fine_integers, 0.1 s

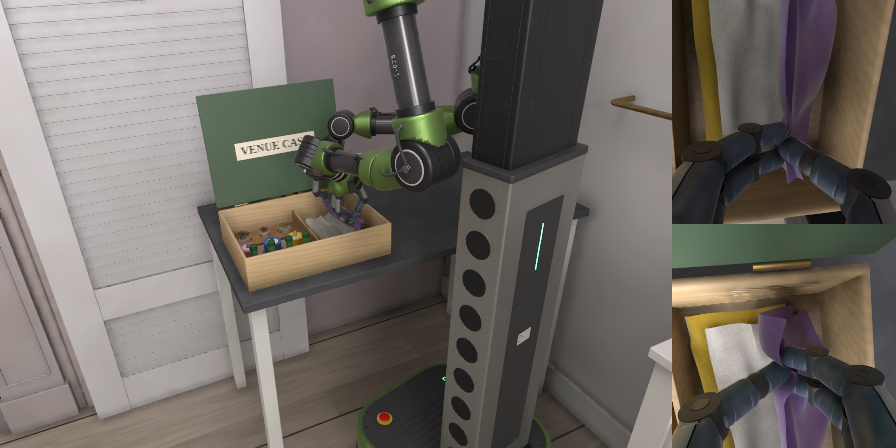R 442 96 96, 14 -23 -96, -24 -95 19, 0, tips 0 -5 142, 12 5 144, -12 6 144. L 293 131 102, 7 -22 -97, -23 -95 20, 0, tips 0 5 142, 12 -6 144, -12 -6 144. Base. Camera -675 858 715, 73 -51 -46, -59 -81 -4
44221,9635,9561,28963,-3347,2502,0,0,-471,14212,1152,542,14417,-1152,591,14443,29295,13081,10240,29112,-3248,1422,0,0,492,14166,1152,-584,14384,-1151,-597,14398,0,0,0

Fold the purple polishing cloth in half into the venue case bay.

44552,11114,8733,29132,-3387,2486,0,0,1724,12764,1151,-1222,13447,-1152,-1251,13516,29560,14470,9379,29303,-3338,1509,0,0,-1537,12875,1152,1069,13554,-1151,1111,13558,5,12,2
